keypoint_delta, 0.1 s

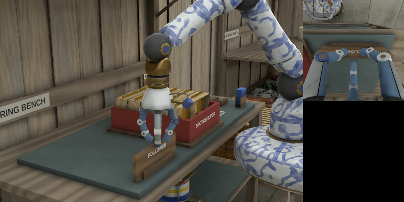R 12 407 1060, -1 100 1, -88 0 -48, 34, tips 0 -25 147, 21 13 146, -22 13 147. Base. Camera 1373, 0 27 96, 100 1 0

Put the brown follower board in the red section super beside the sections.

R500510500495500498505499503t500504500i497498500m503499500 B500500500
